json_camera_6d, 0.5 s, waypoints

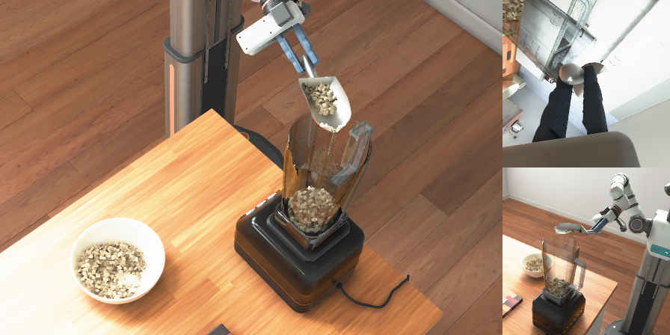R 114 -204 1554, 49 86 -11, 82 -50 -26, 21. Camera 1661, 8 -57 -82
{"arm": {"position": [0.114, -0.204, 1.554], "rotation": [0.284, -0.037, 0.958, 0.823, -0.504, -0.263], "gripper": 0.021}}

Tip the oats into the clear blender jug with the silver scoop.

{"arm": {"position": [0.116, -0.206, 1.556], "rotation": [0.285, -0.033, 0.958, 0.822, -0.505, -0.262], "gripper": 0.000}}
